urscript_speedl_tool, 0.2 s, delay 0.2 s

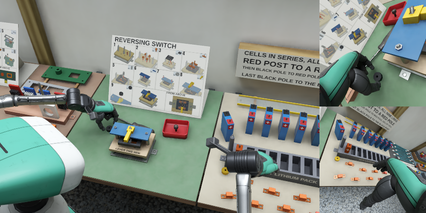R 218 858 585, 0 100 0, 68 0 73, 96, tips 15 -12 123, 21 106 124, 4 106 125, -13 107 122, -28 104 102. L -262 1042 993, 1 100 -1, -78 0 -62, 23, tips 15 -20 124, 15 -74 125, 6 -43 74, -10 -40 66, -21 -39 59. Base. Camera 1926, -4 69 72, 100 5 0

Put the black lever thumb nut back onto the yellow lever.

speedl(in_tool([0.000, 0.000, 0.000, 0.00, 0.00, 0.00]), a=5) # right
rq_move(0) # right
set_thumb([0.000, 0.000, 0.000]) # right
set_index([0.000, 0.000, 0.000]) # right
set_middle([0.000, 0.000, 0.000]) # right
set_ring([0.000, 0.000, 0.000]) # right
set_little([0.000, 0.000, 0.000]) # right
speedl(in_tool([-0.003, -0.002, 0.022, 0.00, 0.00, 0.00]), a=5) # left
rq_move(194) # left
set_thumb([0.000, 0.000, 0.000]) # left
set_index([0.000, 0.000, 0.000]) # left
set_middle([0.000, 0.000, 0.000]) # left
set_ring([0.000, 0.000, 0.000]) # left
set_little([0.000, 0.000, 0.000]) # left
set_base([0.000, 0.000, 0.00])
